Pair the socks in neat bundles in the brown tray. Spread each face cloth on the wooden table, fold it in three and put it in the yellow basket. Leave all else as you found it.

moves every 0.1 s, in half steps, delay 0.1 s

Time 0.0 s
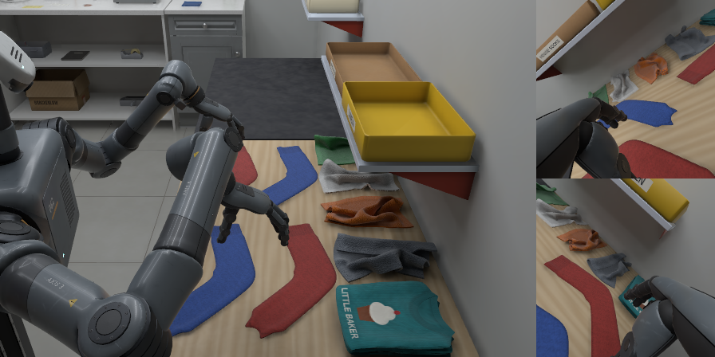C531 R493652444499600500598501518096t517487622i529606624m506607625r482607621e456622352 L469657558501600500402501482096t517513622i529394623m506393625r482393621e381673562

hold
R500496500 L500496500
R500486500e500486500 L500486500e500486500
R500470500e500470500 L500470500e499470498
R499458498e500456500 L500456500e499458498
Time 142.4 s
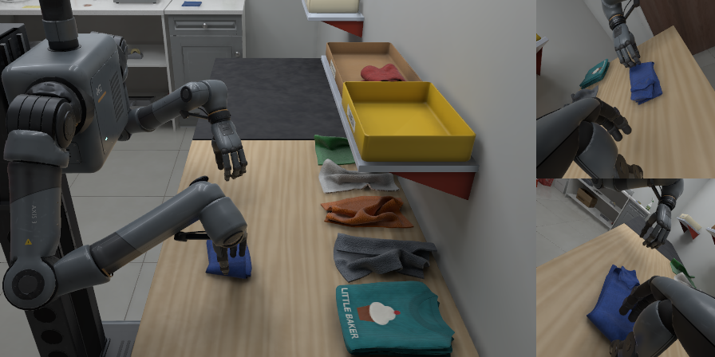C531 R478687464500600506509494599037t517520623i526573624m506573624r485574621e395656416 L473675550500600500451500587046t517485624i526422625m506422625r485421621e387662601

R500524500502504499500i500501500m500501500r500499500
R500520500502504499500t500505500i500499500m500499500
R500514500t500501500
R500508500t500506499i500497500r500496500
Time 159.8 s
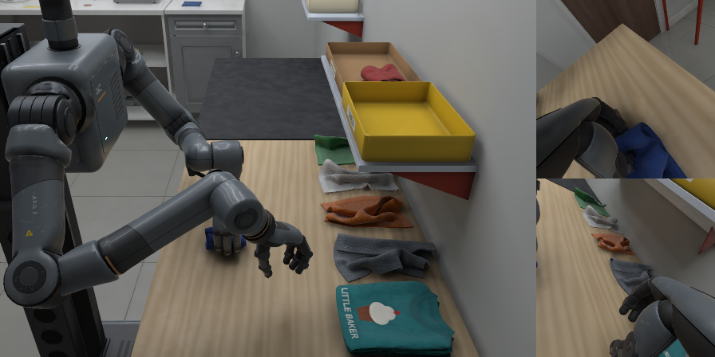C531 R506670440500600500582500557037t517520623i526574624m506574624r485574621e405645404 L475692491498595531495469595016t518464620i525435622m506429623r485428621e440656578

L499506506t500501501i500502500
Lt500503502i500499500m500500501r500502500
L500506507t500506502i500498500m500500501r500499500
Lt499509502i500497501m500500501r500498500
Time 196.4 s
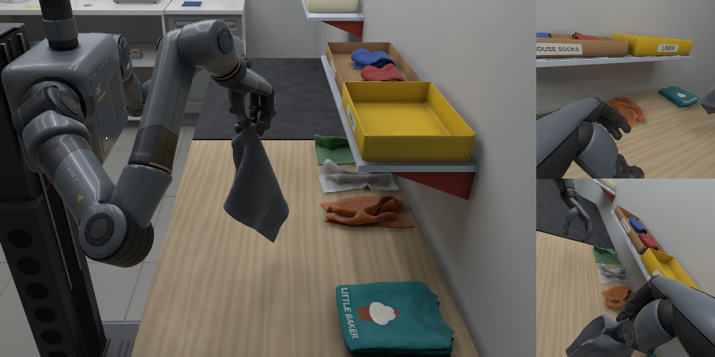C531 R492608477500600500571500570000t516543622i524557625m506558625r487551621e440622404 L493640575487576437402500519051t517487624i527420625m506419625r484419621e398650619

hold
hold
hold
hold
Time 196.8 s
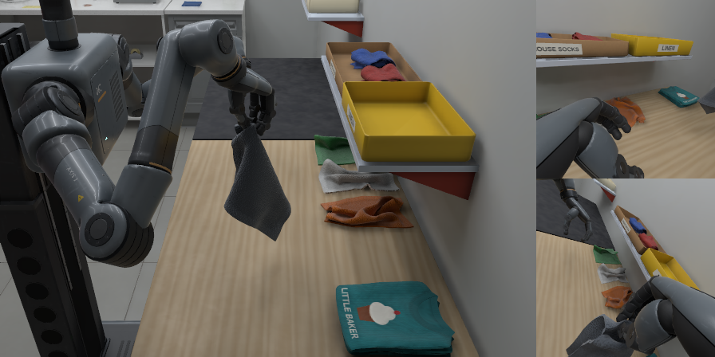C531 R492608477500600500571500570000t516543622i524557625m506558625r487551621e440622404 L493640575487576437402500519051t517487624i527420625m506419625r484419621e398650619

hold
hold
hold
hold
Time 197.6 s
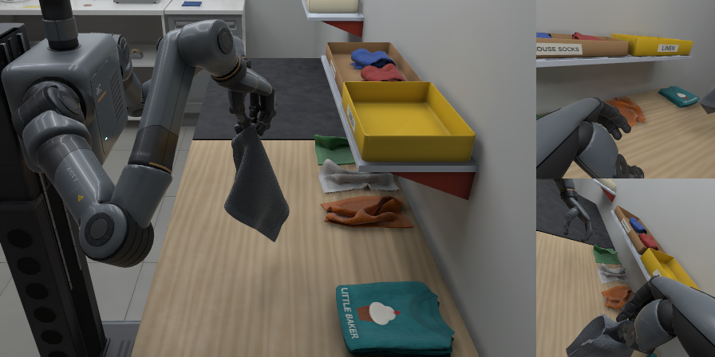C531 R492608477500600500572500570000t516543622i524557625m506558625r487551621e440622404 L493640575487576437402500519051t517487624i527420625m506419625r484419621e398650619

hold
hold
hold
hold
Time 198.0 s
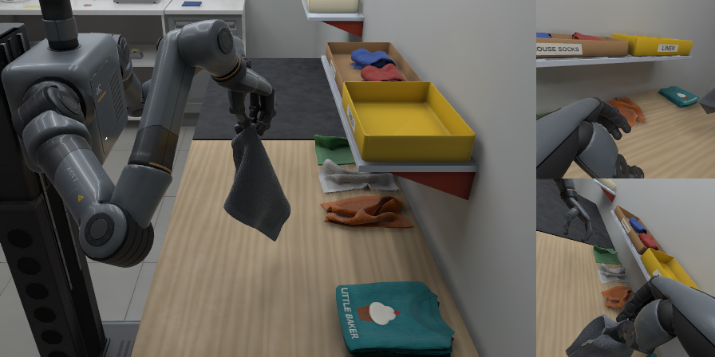C531 R492608477500600500572500570000t516543622i524557625m506558625r487551621e440622404 L493640575487576437402500519051t517487624i527420625m506419625r484419621e398650619

hold
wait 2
R500500500500506500500 L499496486496498501500
R500498500500514500500 L500492466491496501500t500499500i500502500m500502500r500502500
R500498500500520500500m500487494 L500486446485496503500t500495499i500503500m500501500
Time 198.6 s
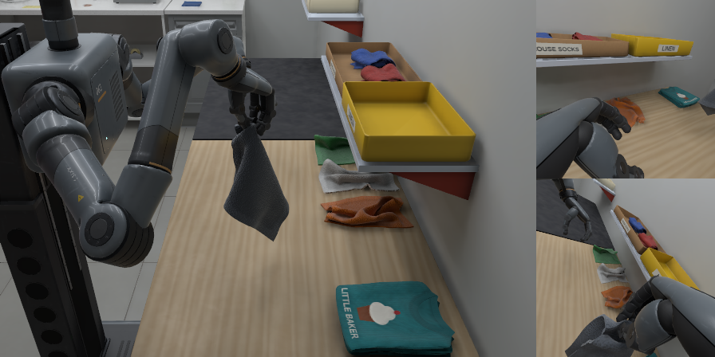C531 R492608477500600500574500568000t516543622i524557625m506558625r487551621e440621404 L493639573487575435402499518051t517487624i527420625m506419625r484419621e398651618

R500498500500524500500e494478485 L501484433482494503500t500499500i500501500m500502500
R498498501500526500500e488464477 L500482428480492502500m500501500
R498498501499526498500 L500484428480492502500t500499500i500502500m500503500r500503500
R498498501499526498500 L499484431481494501500t500496500i500503500m500501500
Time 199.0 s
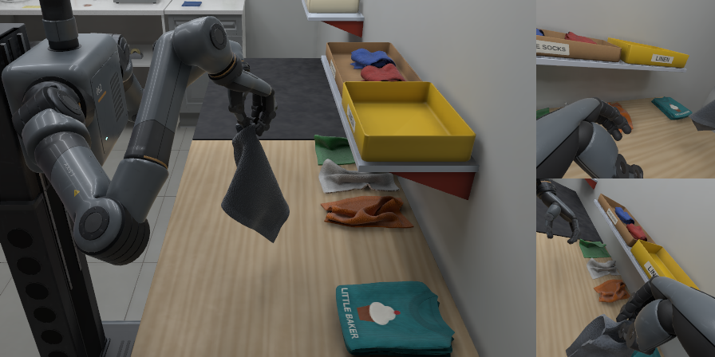C531 R492608477500600500585500553000t516543622i524557625m506558625r487551621e439615401 L493635559489565425401500514048t517485624i526421625m506421625r485421621e399654614

R500498500502524499500 L499486434483494500500t501485498i499509499m500503499
R500498500502522499500 L501488433484494502500t500496500i500503500m500502500
R500498500500522500500 L499488434484494502500t501488498i499507499m500506499r500503500
R500500500500518500500 L499490441486496501500t500504501i500499501m500503501
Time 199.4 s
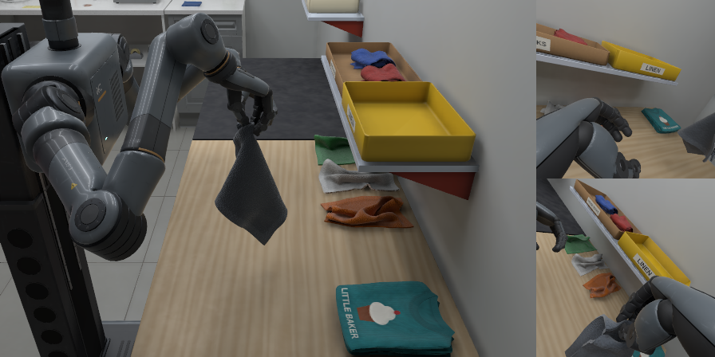C531 R492607477500600500592499540000t515543622i524557625m506558625r487551621e439614401 L493633545491557418401500510034t517476623i526428624m506424624r485423621e400657610

R500500500500516500500e501480494 L500492448488496501500i500499500e510532446
R500500500500516500500 L501494450490496500500e513556382
R500498500500516500500e517508513 L500492446490496500500e510554354
R499500498500516500500e528532529 L499492441490496500500e504530396
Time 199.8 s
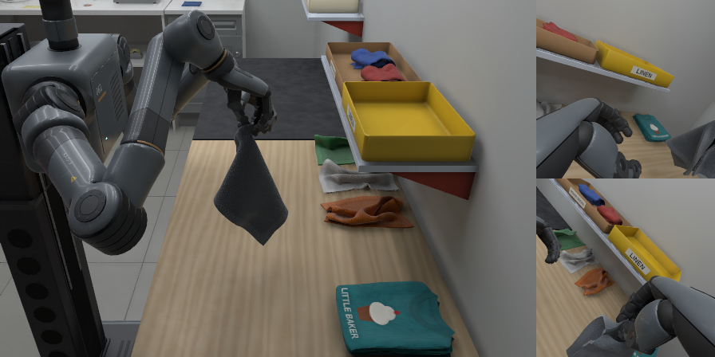C531 R492607477500600500596500527000t515543621i524557625m506558625r487551621e440610400 L493631534494549413400500507036t517479624i526427625m506427625r485426621e402665596

R500500500500516500500e529536533 L499494441491496501500e500506470
R500500503500514500500e525530531 L498496447491498501500t500498499m500501499r500502500e500498507
R499498506500514500500e520522528 L498496450490498500500t500493499i500503500m500502499e500500497
R498500501500514500500 L498496447490496500500t500498500i500501500m500501500e501502487
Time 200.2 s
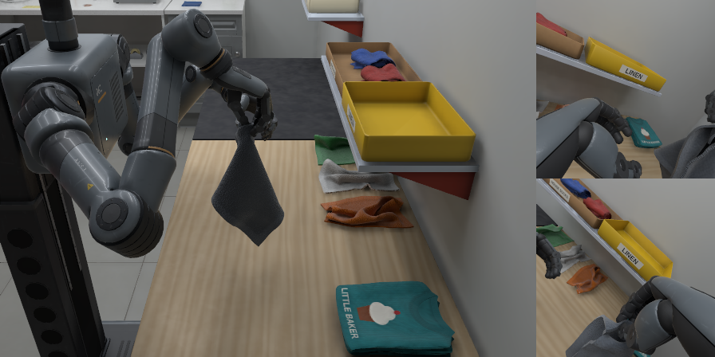C531 R492607477500600501599500516000t515543621i524557625m506558625r487551621e445617406 L493629521495542410400500505036t517479624i526427624m506427625r485426621e403668584

R500500497500514500500 L499494444493496500500t500494499i500503500m500502500e505500496
R500500497498512501500e506484498 L498496447493498500500t500503500i500500501m500500501e509498499
R500498500498512501500t507531483e503480493 L499498451493498500500i500500501e508500494
R501498502500510500500 L499498458t500503501i500501500m500501500r500501500e510500493
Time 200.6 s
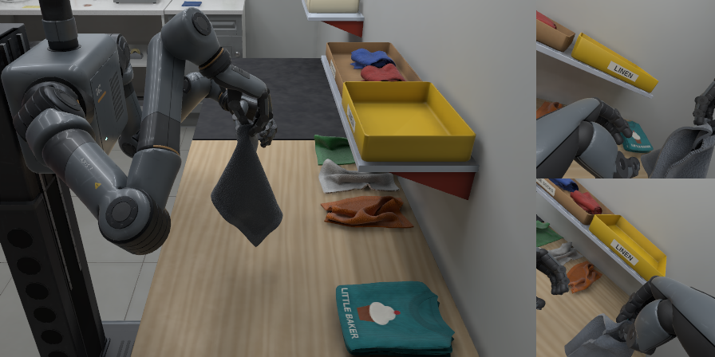C531 R492607477500600500600500505000t515543621i524557625m506558625r487551621e448616408 L493628508497536407400500503030t517475623i526429625m506428625r485428621e405668582

R500500500500508500500e498488494 L498498467497498500500e509500491
Re499490496 L498500477i500501499
R500498500
L500500497
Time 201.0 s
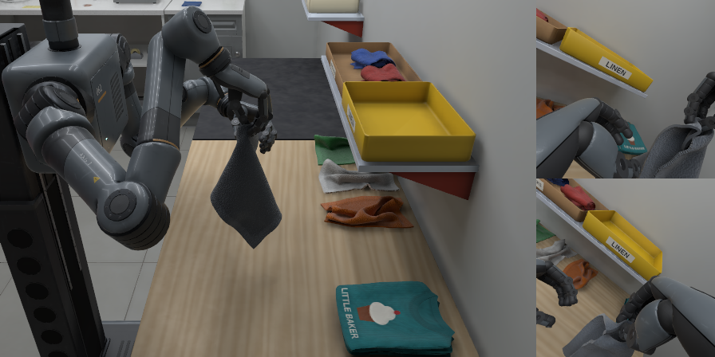C531 R492607477500600500600500500000t515543621i524556624m506558625r487551621e448614407 L493628502499534406400500502031t517477624i526430625m506429625r485429621e406668581

hold
hold
hold
hold
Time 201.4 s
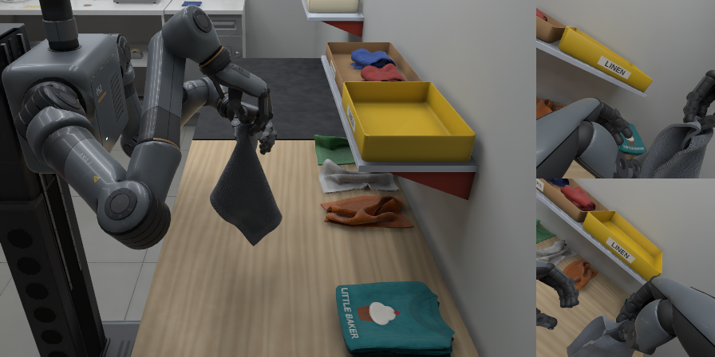C531 R492607477500600500600500500000t515543621i524556624m506558625r487551621e448614407 L493628502499534406400500502031t517477624i526430624m506430625r485429621e406668581

L500500503
R500500500
hold
hold
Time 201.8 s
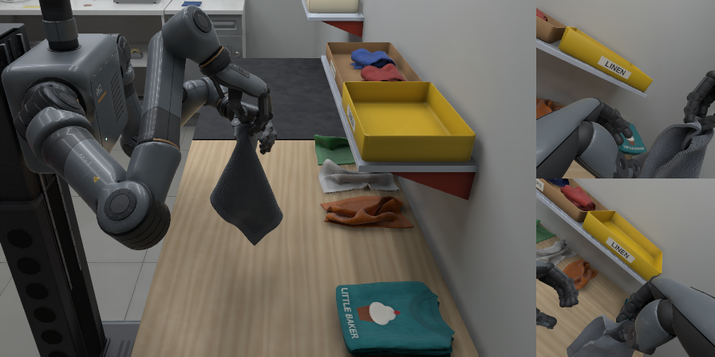C531 R492607477500600500600500500000t515543621i524556624m506558625r487551621e448614407 L493628502499534406400500502031t517477624i526430624m506430625r485429621e406668581

hold
hold
hold
L499510498
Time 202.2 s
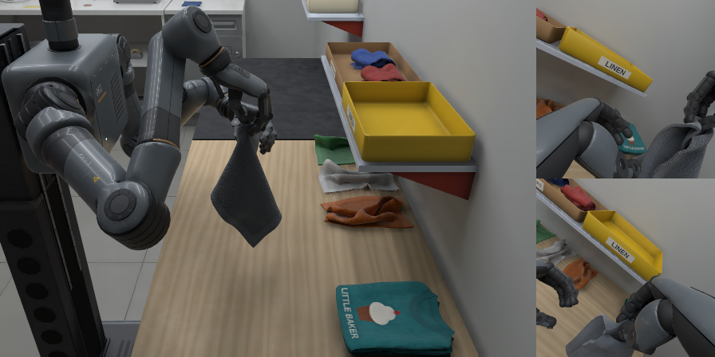C531 R492607477500600500600500500000t515543621i524556625m506558625r487551621e448614407 L493628502499534406400500502031t517477624i526430624m506430625r485429621e406668581

L495522496
L493534493
L490538490
L491540487498500501500
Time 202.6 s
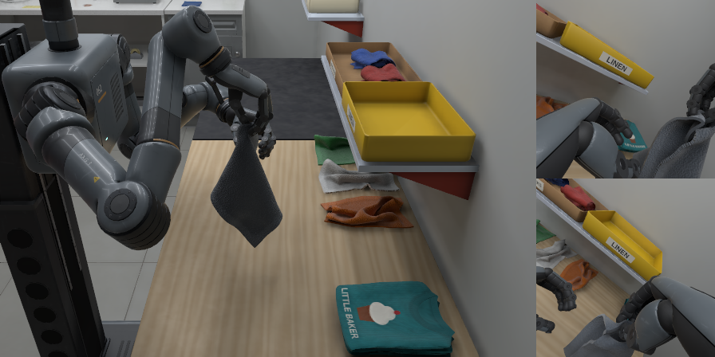C531 R492607477500600500600500500000t515543621i524556624m506558625r487551621e448614407 L492633501499535406400500502031t517477624i526430624m506430625r485429621e401669581

L492536486
L495530484e487498509
L496526481e500496520
L496520478e503498510
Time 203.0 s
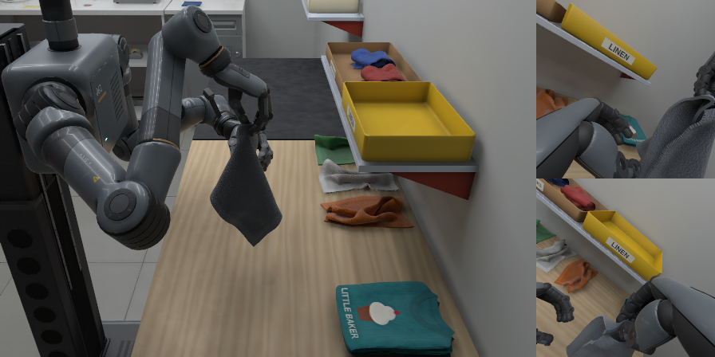C531 R492607477500600500600500500000t515543621i524556624m506558625r487551621e448614407 L491640497498534406400500502031t517477624i526430624m506430625r485429621e398668583

L500518476
L499514471
L499512468e506502491
L499508471e513500501
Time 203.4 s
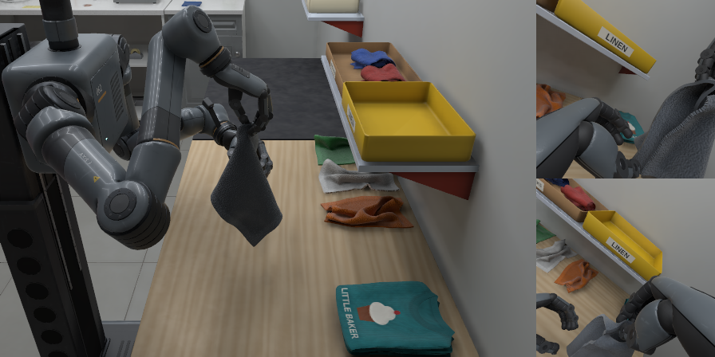C531 R492607477500600500600500500000t515543621i524556625m506558625r487551621e448614407 L490644492498534406400500502031t517477624i526430624m506430625r485429621e398669581

L501506477e514500502
L507504485e513500498
L513502491e514500495
L516500491e515500494
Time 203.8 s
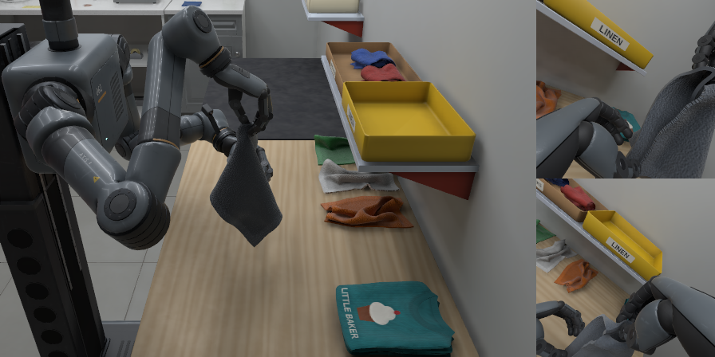C531 R492607477500600500600500500000t515543621i524556625m506558625r487551621e448614407 L491645488498534406400500502031t517477624i526430624m506430625r485429621e401669581

L517500493t500497500i500502500m500502500r500503500e516500495
L511502492t500495499i500501500m500501500r501506500e516498498
L506500491t501486497i500506499m500504499e515498504
L502502489t500497499i500501500m500501500r500502500e513498508
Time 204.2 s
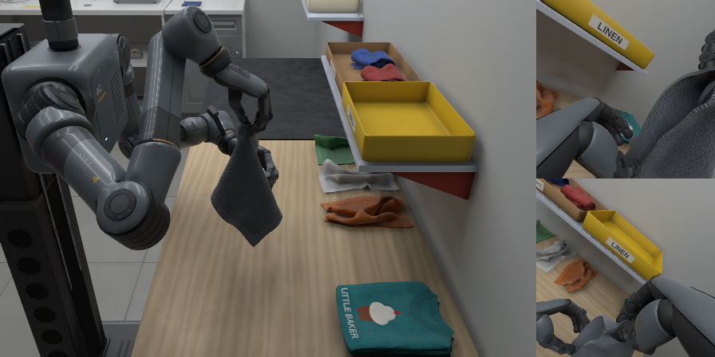C531 R492607477500600500600500500000t515543621i524556624m506558625r487551621e448614407 L494646486498534406400500502028t517475624i526431624m506431625r485431621e404669580

L501502492t501492498i500504499m500503499r500502500e510498507
L499500496t499504502i500499501m500501501e506498505
Lt499501502i500502501m500504501r500504500
L496500501t499501502i500502501m500504501
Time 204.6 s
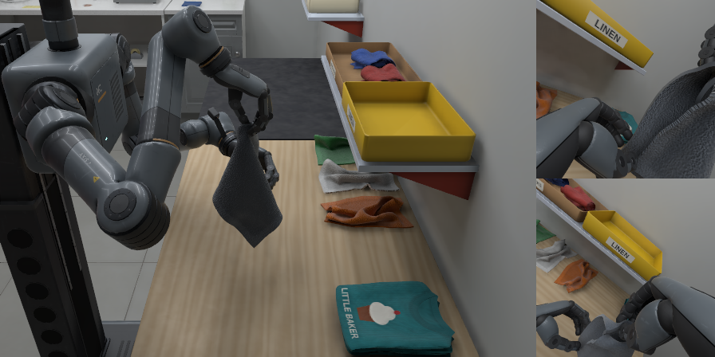C531 R492607477500600500600500500000t515543621i524556625m506558625r487551621e448614407 L495646484498534406400500502019t517469623i525434624m506433624r486435621e407668582

L493498500t500496500i500505500m500506500r500505500
L493500500i499506500m500506500
L493500500t500494500i499505500m500506500r500505500
L493500500t500496500i499505500
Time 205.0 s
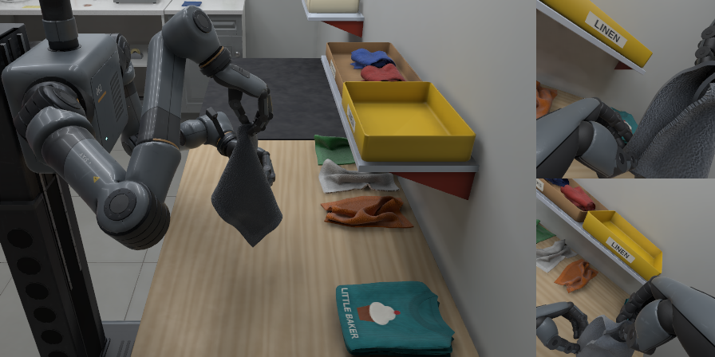C531 R492607477500600500600500500000t515543621i524556625m506558625r487551621e448614407 L494646484498534406400500502012t517467624i525438625m506439625r486440621e406668582

Lt501489497i499507498m500504498r501506500
L497500500t503476490i499514494m500508496r501506500
Lt503475488i499515494m500509496
Lt502481492i499511496m500506498r500503500
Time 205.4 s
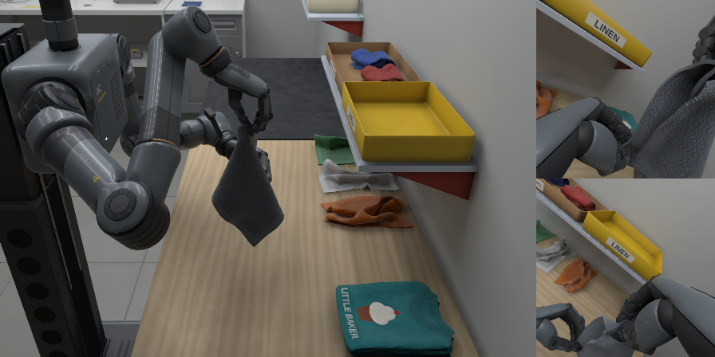C531 R492607477500600500600500500000t515543621i524556625m506558625r487551621e448614407 L492646484498534406400500502000t517460623i524444624m506444624r487446621e405668582

Lt503480491i499513495m500506498
Lt505470484i498518492m500509496
Lt505468483i498520491r500501500
Lt505468482m500510495
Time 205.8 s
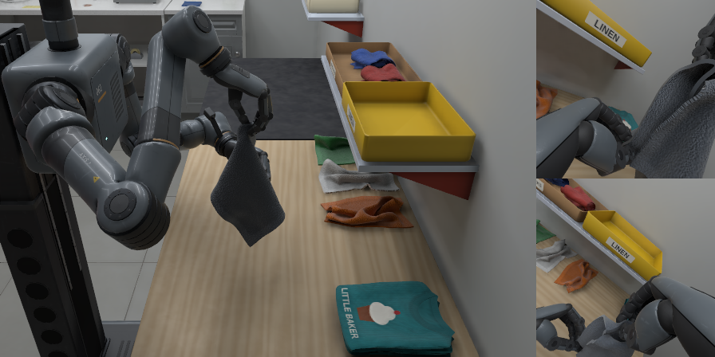C531 R492607477500600500600500500000t515543621i524556625m506558625r487551621e448614407 L492646484498534406400500502000t517458622i524444624m506446624r487449621e405668582

hold
Lt505468482i498521490r500501500
Lm500510495
hold
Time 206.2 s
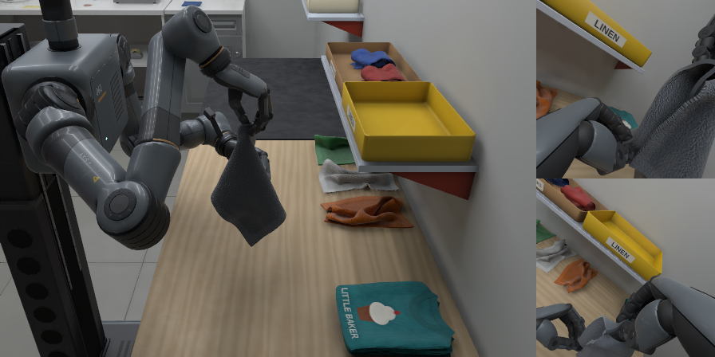C531 R492607477500600500600500500000t515543621i524556624m506558625r487551621e448614407 L492646484498534406400500502000t517457622i524444624m506446624r487450621e405668582

hold
hold
R501502502500496500500e501512504 L501498509506500498500
R504506505500490497500e499524508 L506494518510502497500
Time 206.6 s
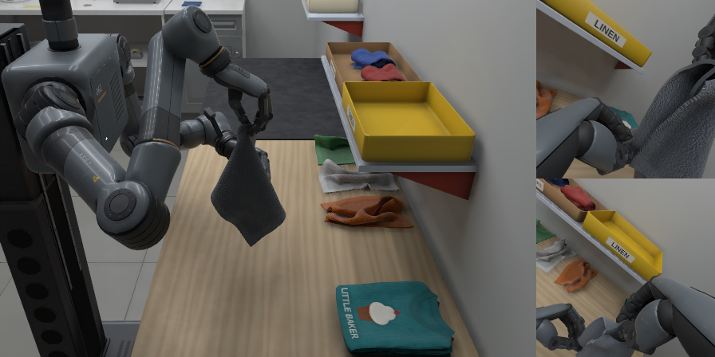C531 R492607477500600500600500502000t515543621i524556625m506558625r487551621e448615407 L493646485499535406400500502000t517457622i524444624m506446624r487450621e405668582

R509508506499484496500 L511490529518504497500
R513510508499482496500e483498483 L515488534524506495500
R515510507501480494500e473482470 L517488537525506494500
R514512505501480494500e470482470 L516488535525506494500
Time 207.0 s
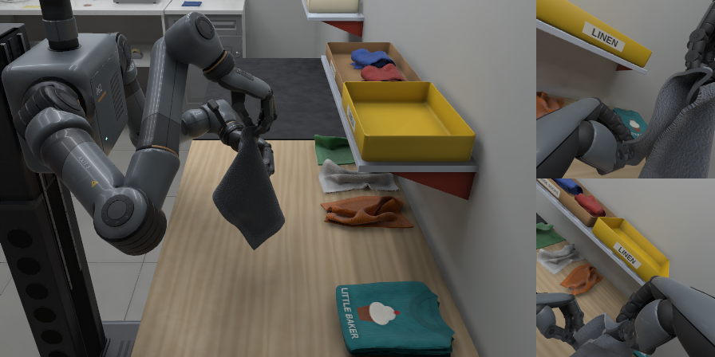C531 R494609479503600500599497513000t515543621i524557625m506558625r487551621e446616407 L495644491497548412400502505000t517457622i524444624m506446624r487450621e411666587

R514512505502480496500e479496481 L516488535525506494500
R515514507502478496500 L516486535527506493500
R517514507502480496500 L517486534527506493500
R519512506502480496500 L518488531525506494500
